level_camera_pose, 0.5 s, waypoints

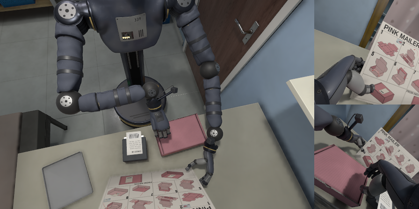R 61 782 201, 9 99 -13, 34 -15 -93, 33, tips 15 22 125, 21 70 125, 4 70 126, -12 71 122, -27 73 109. L 194 822 -9, -76 46 -46, -50 3 87, 56, tips 15 -12 124, 21 -82 125, 4 -82 125, -12 -83 121, -27 -85 109. Base. Camera 1739, 3 92 39, 100 -4 0
R515696300509599487534485407033t500500500i500500500m500500500r500500500l500500500 L548706248424546454450503587056t500500500i500500500m500500500r500500500l500500500 B500500500

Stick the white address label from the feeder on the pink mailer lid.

R500698309519588456523453415030t500502500m500499500r500499500 L548705256422549461457504590055i500501500m500501500l500501500
